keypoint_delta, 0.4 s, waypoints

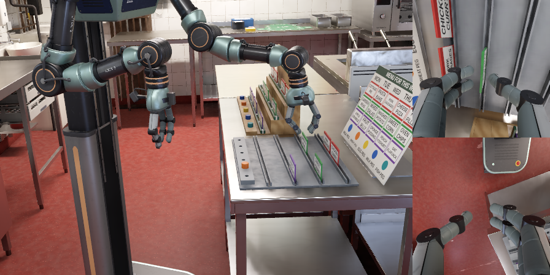R -137 425 1147, 0 100 0, 32 0 95, 26, tips 0 -22 146, 12 21 147, -12 21 147. L 304 501 1406, 15 99 0, -99 15 -1, 22, tips 0 20 146, 12 -19 147, -12 -19 147. Base. Camera 594, -1 35 94, 100 4 0

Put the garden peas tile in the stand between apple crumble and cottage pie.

R500500500502500504499500496t500499501i500500500m500500500 L501502502495500500504499501t500500500i500500500m500500500 B500500500
